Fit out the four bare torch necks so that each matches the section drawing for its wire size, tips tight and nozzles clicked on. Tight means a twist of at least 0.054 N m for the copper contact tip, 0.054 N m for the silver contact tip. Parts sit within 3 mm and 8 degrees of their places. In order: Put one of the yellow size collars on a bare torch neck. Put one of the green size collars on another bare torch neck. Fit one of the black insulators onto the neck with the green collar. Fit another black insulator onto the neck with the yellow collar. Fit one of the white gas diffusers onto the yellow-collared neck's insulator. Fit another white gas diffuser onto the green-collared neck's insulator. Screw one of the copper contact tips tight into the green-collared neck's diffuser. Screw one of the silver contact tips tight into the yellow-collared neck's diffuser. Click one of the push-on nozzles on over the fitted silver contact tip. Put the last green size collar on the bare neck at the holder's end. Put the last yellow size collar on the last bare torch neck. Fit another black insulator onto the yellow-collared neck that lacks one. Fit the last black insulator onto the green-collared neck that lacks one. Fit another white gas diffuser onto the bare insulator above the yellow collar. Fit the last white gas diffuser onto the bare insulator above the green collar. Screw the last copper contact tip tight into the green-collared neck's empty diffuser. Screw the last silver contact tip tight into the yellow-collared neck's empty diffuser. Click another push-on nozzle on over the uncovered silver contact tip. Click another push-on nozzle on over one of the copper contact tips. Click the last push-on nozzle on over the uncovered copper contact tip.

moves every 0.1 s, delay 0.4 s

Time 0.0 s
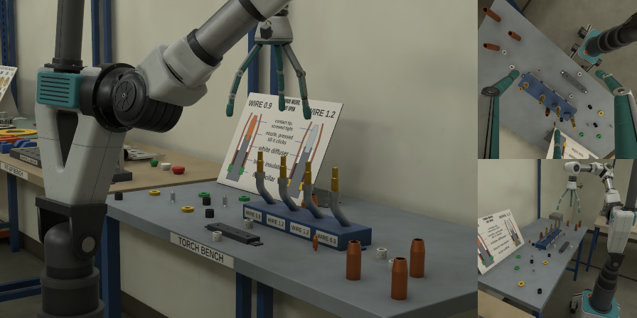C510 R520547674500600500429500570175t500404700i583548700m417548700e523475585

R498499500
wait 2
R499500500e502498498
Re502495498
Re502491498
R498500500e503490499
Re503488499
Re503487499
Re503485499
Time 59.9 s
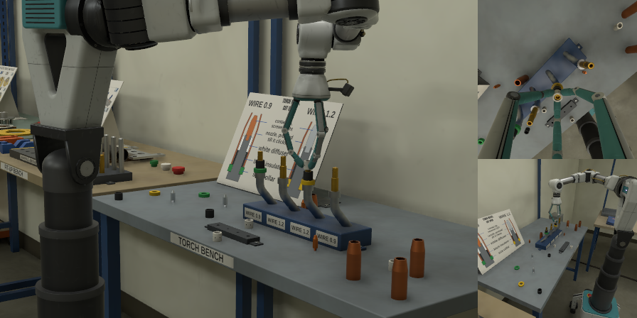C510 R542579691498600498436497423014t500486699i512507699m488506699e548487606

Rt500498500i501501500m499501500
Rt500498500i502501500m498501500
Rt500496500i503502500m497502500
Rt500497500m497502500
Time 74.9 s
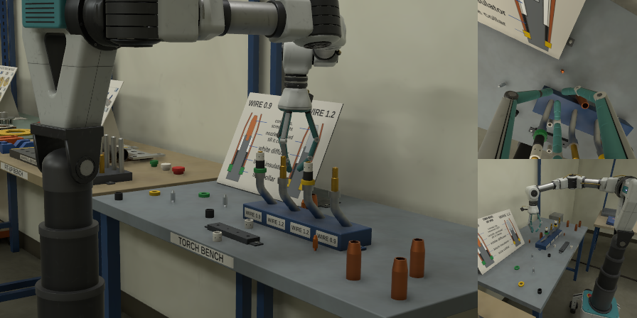C510 R538593745498600499558500419022t500482699i515508699m485509699e538500658

R500509501
R499503500501499499500
R499499500
hold
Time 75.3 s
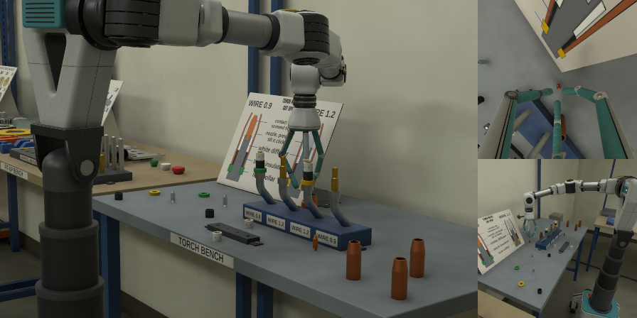C510 R544605750500600499589500455023t500482699i516509700m485509699e534508665

hold
R499504500500502500500
R499510501500503500500
R499519500500503500500
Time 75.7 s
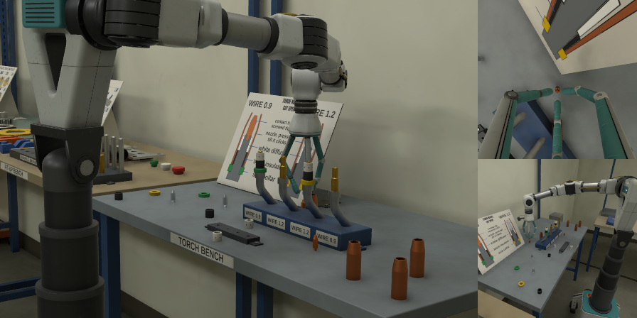C510 R545607750500600500591500458023t500482699i516509700m485509699e534510665

R499523500
R499521500
R499513500
hold
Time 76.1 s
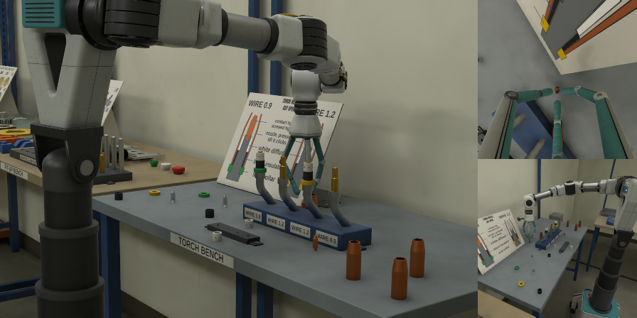C510 R545609750500600500590500457023t500482699i516509700m485509699e533511665

hold
hold
Rt500504500i495497500m503498500
hold
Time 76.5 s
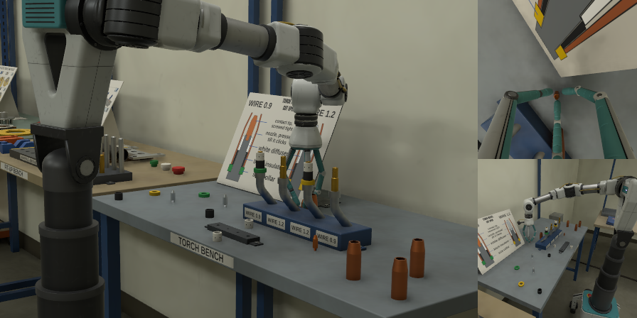C510 R545616751500600500589500455023t500482699i516509700m485509699e532515667

Rt500504500i495497500m504498500
Rt500504500i495497499m504498500
Rt500504500i495497500
Rt500504500i496498500m504498500
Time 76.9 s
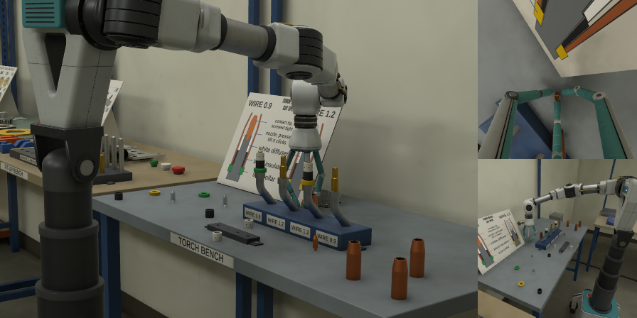C510 R545617751500600500589500455018t500485699i513508700m486508699e532515667

Rt500502499i497498499m503498499
Rt500508497i489494495m511494496
Rt500514495i482489491m518489492
Rt500516494i480488490m520488491
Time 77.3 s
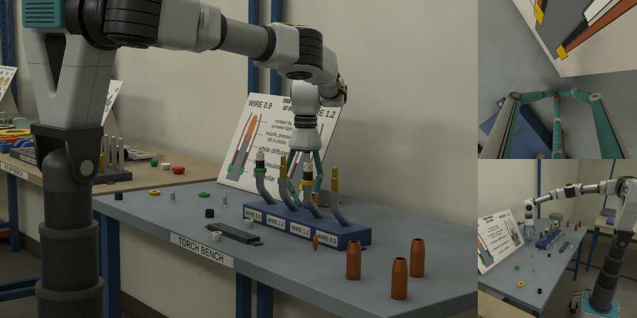C510 R545617751500600500589500455009t500489700i508505700m490506699e532515667

Rt500512495i483490492m516490492
Rt500509496i487492494m513492494
hold
hold
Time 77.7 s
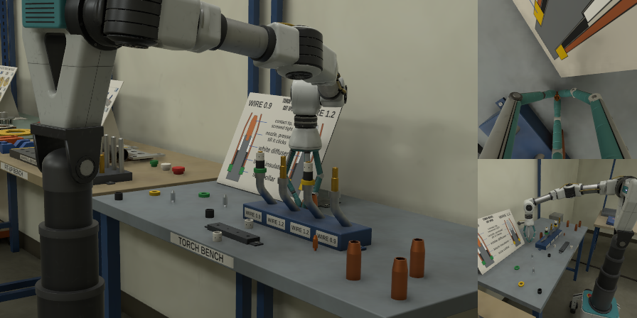C510 R545617751500600500589500455006t500490699i507504699m491505699e532515667

R498491500t500510497
R498480499500498500500
R494464496500488500500
R489452491500475500500
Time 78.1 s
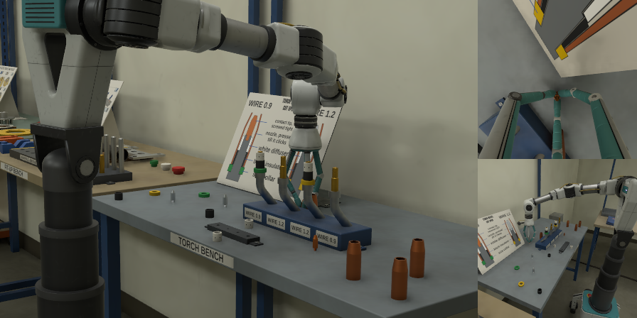C510 R545617751500600500589500455006t500490698i507504699m491505699e532515667

R481444486500459500500e516465480
R474442480499448500500
R469444476499441500500t500512496i484492493m515492493
R466448474499439500500t500513495i482490491m517490492
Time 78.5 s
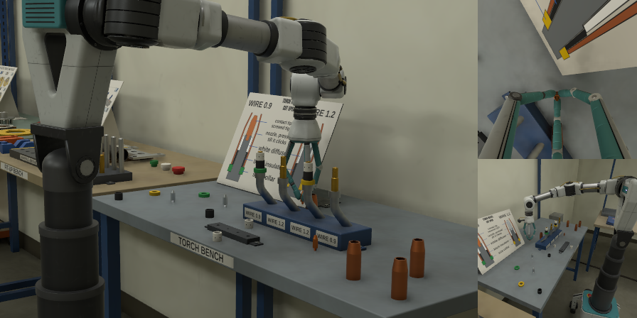C510 R544609750500600500593500463006t500490699i507504699m491505699e533512665

R464451473499438501500t500515495i480489491m519489491
R463453472499440501500
R464458472499447500500
R467464474499456500500t500514495
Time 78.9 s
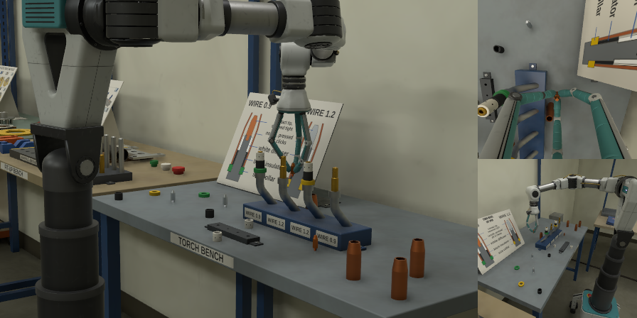C510 R536589743501600501597499525006t500490699i507504699m491505699e539499657

R471473478499468500500
R476481483498479501500
R484494489499488501500t500512496i484490492m516491493
R490503494t500509497i487492494m513492494e501501497
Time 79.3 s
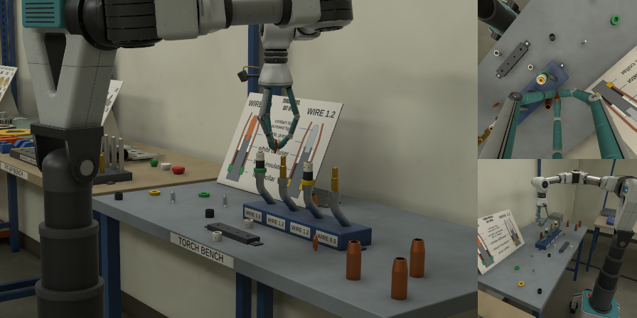C510 R523573733501600501557498582006t500490699i507504699m491505699e543490647

Re500500499
R497503499
hold
hold
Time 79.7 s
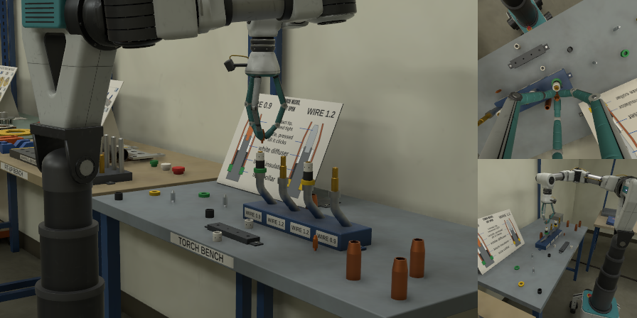C510 R516568727500600501535499594006t500490699i507504699m491505699e544487643

hold
hold
hold
R498501500
R498504501
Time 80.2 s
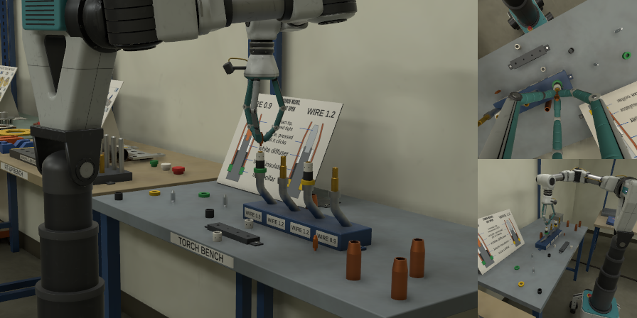C510 R516570727500600500534500594006t500490699i507504699m491505699e544487643

R498508501
R498509500
R498508500
R498505500
hold
R499500500500504500500
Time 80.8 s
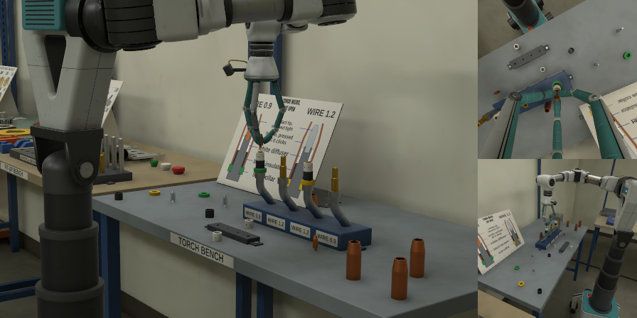C510 R515571727500600500534500594006t500490699i507504699m491505699e544488644

R499500500500524500500t500511496i484491493m516492493
R499500500500548500500t500513495i482490491m517490492
R499500500500564500500t500514494i480489490m519489491e500497499
R499500500500570500500t500514495
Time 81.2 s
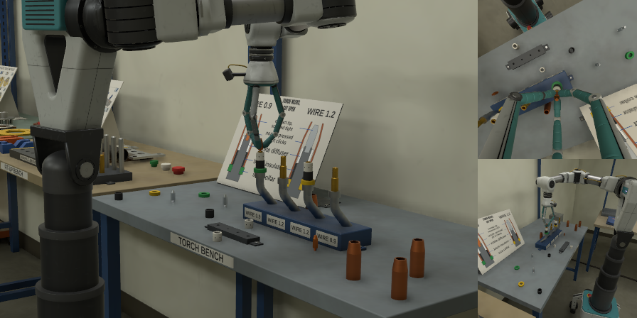C510 R515573727500600500534500594006t500490699i507504699m491505699e544489644

R499500500500572500500
R499500500500572500500
R499500500500572500500e500497499
R499500500500572500500
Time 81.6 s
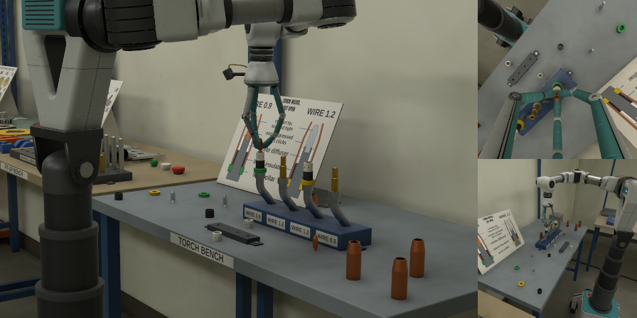C510 R515574727500600500573500568006t500490698i507504699m492505698e544489644

R499500499500572500500e499493500
R499500499500572500500
R499500499500572500500
R499500500500572500500
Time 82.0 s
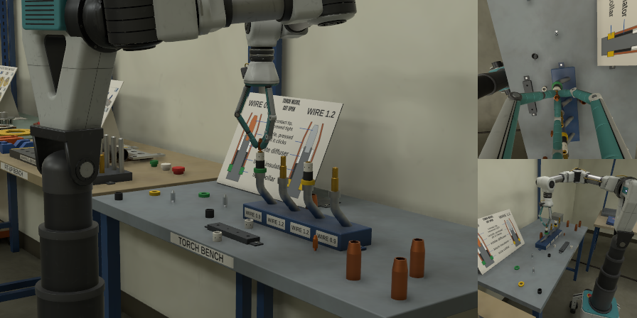C510 R516574727500600500599500487005t500490698i507503699m492505698e544487644

R499500500500573500500
R498500500500573500500i480490490m518488491e499494500
R498500500500572500500
R498500500500572500500
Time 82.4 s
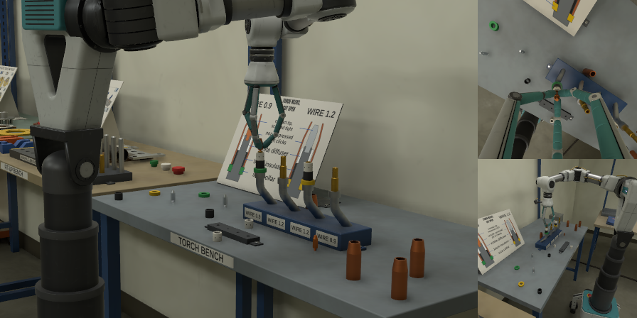C510 R516574727500600500553500415005t500490698i507503699m492505698e544485644

R498500500500572500500
R498500500500572500500e499494500
R498499500500572500500
R498498500500572500500
